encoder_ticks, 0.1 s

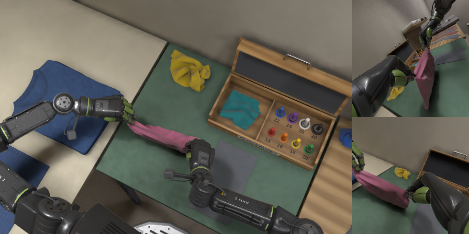R joints 73 35 -89 131 21 -72 103, 424 21 1020, 17 44 -88, 96 10 24, 0, tips 17 47 124, 21 55 127, 6 48 126, -13 47 122, -28 49 110. L joints 42 82 -57 111 148 -35 -73, 424 235 1023, 19 -49 -85, -45 72 -52, 0, tips 13 -47 124, 22 -50 126, 7 -53 128, -12 -47 122, -28 -48 110. Torso joints 472. Base. Camera 84 -174 2371, 29 19 -94, 45 -89 -4
2880,2446,1038,3541,2286,1234,3224,0,17,47,124,21,55,127,6,48,126,-13,47,122,-28,49,110,2530,2981,1403,3311,3728,1650,1214,0,13,-47,124,22,-50,126,7,-53,128,-12,-47,122,-28,-48,110,472,0,0,2048

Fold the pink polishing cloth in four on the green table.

2864,2446,1030,3552,2265,1225,3232,0,19,80,104,19,30,115,5,37,119,-13,47,122,-28,49,110,2507,2996,1400,3329,3743,1672,1187,0,20,-81,105,19,-29,115,5,-38,120,-12,-47,122,-28,-49,110,472,0,0,2048
